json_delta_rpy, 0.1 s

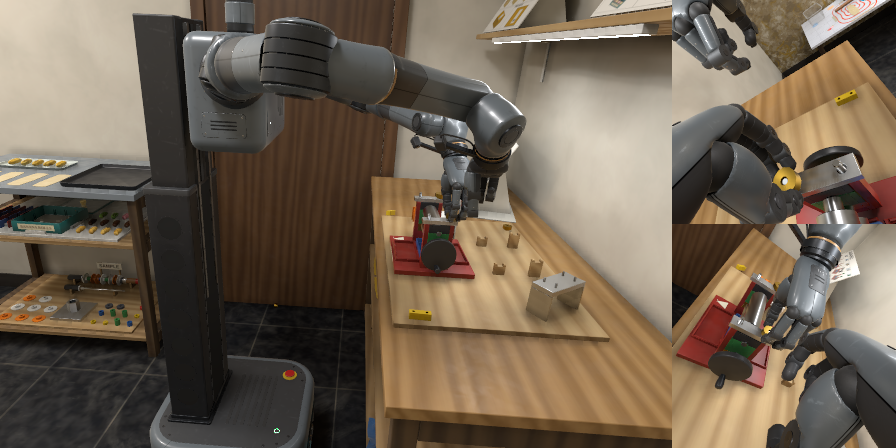R 569 -212 987, 1 1 -100, 26 97 1, 28, tips 18 16 108, 27 77 109, 6 44 75, -13 40 66. L 565 -54 926, -1 -1 -100, -26 96 -1, 18, tips 17 -30 123, 25 -65 125, 6 -65 124, -13 -40 61. Base. Camera 334 -1068 1283, -4 93 -37, 100 6 4

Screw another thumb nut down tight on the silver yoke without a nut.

{"left": {"position": {"x": 0.3, "y": 0.1, "z": 0.0}, "rotation": {"roll": 0.0, "pitch": -0.1, "yaw": -6.0}, "grip": 0.04, "thumb": {"thumb_x": -1.7, "thumb_y": 7.1, "thumb_z": 3.4}, "index": {"index_x": 0.0, "index_y": -3.2, "index_z": 1.2}, "middle": {"middle_x": 0.0, "middle_y": -3.6, "middle_z": 2.0}}}
